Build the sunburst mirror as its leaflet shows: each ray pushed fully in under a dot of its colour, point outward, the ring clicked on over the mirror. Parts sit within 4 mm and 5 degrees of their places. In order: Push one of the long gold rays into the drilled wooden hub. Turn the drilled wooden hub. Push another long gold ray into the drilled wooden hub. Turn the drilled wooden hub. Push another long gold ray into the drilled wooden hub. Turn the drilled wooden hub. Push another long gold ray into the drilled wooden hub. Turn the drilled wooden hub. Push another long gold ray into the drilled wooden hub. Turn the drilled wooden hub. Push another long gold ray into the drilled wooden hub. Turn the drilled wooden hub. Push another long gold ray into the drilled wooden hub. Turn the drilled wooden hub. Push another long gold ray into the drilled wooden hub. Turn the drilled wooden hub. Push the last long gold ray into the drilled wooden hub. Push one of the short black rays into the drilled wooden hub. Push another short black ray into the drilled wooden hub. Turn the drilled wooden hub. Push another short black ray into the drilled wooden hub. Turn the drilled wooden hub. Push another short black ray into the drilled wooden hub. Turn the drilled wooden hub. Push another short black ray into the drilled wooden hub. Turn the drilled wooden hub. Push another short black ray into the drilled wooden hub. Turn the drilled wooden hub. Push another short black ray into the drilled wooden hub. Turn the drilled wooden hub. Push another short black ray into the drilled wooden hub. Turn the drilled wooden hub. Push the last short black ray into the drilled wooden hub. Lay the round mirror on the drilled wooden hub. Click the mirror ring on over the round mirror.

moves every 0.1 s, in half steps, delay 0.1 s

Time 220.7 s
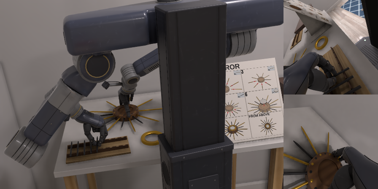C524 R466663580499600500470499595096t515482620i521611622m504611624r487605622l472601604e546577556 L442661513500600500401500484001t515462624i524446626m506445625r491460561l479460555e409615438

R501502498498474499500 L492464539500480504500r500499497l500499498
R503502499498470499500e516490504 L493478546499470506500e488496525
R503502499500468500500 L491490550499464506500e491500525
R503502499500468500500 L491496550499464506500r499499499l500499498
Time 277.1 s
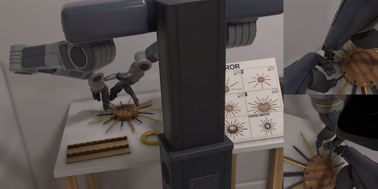C524 R466651581500600500417500557096t515474615i521620615m504621616r487620613l472615594e554558558 L444653579500600500505500400011t515466625i524440626m507440626r490460566l479461560e397569499

R503462499e498462499 L501462498e503462504
R503478499e497478501 L503478499e504478505
hold
L501498498
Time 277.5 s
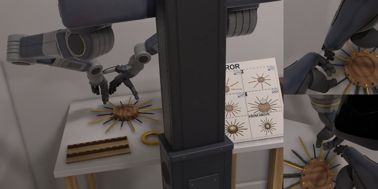C524 R466647581500600500418500557096t515474615i521620615m504621616r487620613l472615594e553553558 L444649579500600500505500400011t515466625i524440626m507440626r490460566l479461560e398564499

hold
hold
hold
R536498502499494502500t500504503i500497503m500495504r500496503l499498502 L496498479
R570498509496486503500e578506504 L491500458t500503500i500497500m499497500
